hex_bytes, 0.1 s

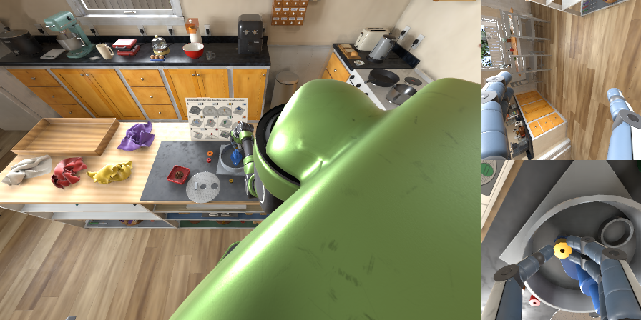R -25 849 673, 0 100 0, 70 0 -71, 16, tips 0 -17 145, 12 16 146, -12 16 147. L -545 656 -179, -82 57 9, 57 82 -6, 126, tips 0 75 145, 12 -74 147, -12 -74 147. Base. Head -54 56. Camera 922, 0 83 56, 100 0 0

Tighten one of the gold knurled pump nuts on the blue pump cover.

7FD8027F97F8806552D578007EB80380081E80580081D803800800800800800800000800800800800800800800800800800800800800800
